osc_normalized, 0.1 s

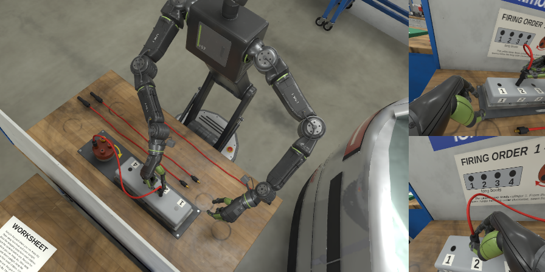R 626 203 163, 14 70 -70, 99 -15 5, 5, tips 17 33 123, 16 61 125, 7 45 63, -10 43 56, -22 42 50. L 538 399 129, 14 -69 -71, -98 -19 -1, 17, tips 15 -25 124, 15 -69 126, 7 -44 74, -10 -40 66, -21 -39 59. Base. Camera 962 505 1369, -45 -23 -86, -63 77 12

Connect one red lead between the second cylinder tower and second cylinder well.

[-0.002, 0.002, -0.017, 0.000, 0.000, 0.000, 1.00, 0.000, 0.000, 0.000, 0.000, 0.000, 0.000, 0.000, 0.000, 0.000, 0.000, 0.000, 0.000, 0.000, 0.000, 0.000, 0.000, 0.000, 0.000, 0.000, 0.000, 0.000, 0.65, 0.000, 0.000, 0.000, 0.000, 0.000, 0.000, 0.000, 0.000, 0.000, 0.000, 0.000, 0.000, 0.000, 0.000, 0.000, 0.000, 0.000, 0.000]
